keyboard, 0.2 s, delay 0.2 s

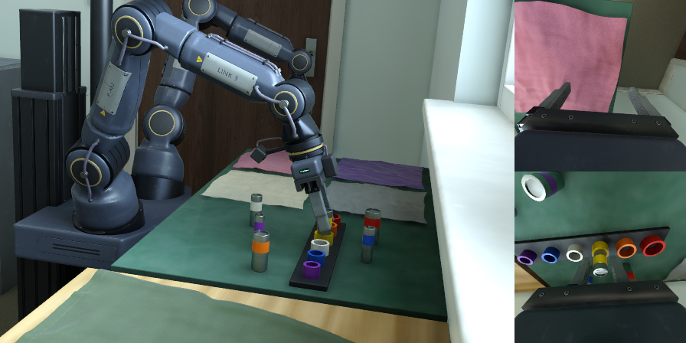R 145 371 1124, 34 94 -8, 23 0 97, 38. L 128 376 1858, 0 100 0, 22 0 98, 110. Base. Camera 1206, 2 25 97, 100 -6 0

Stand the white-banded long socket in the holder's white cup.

R> r16 w1
